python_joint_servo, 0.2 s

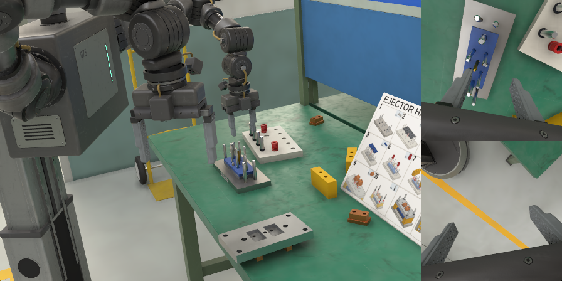R joints 150 51 -136 123 -76 31 -111, 410 -390 1221, 0 0 -100, 99 -13 0, 110. L joints 98 61 -118 119 -69 -7 87, 410 400 967, 0 0 -100, 86 51 0, 58. Torso joints 836. Base. Camera 646 -1220 1568, -19 91 -36, 98 16 -11
right.servo_j([2.610, 0.893, -2.374, 2.145, -1.323, 0.534, -1.946])
right.gripper.move(0.110)
left.servo_j([1.712, 1.059, -2.064, 2.083, -1.206, -0.118, 1.523])
left.gripper.move(0.058)
torso.move(0.836)
base.move(0.000, 0.000, 0.000)

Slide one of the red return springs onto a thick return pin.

right.servo_j([2.608, 0.891, -2.373, 2.142, -1.322, 0.535, -1.946])
left.servo_j([1.682, 1.074, -2.065, 1.877, -1.176, -0.060, 1.420])
left.gripper.move(0.050)
